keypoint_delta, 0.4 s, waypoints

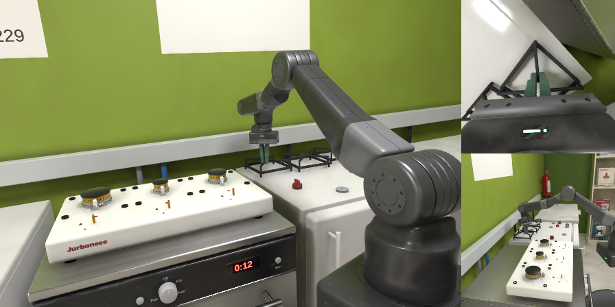R 120 313 1187, 0 100 0, -92 0 38, 6. Base. Camera 1215, -1 23 97, 100 7 0

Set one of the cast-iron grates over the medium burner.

R434419393496501502506501498 B500500500
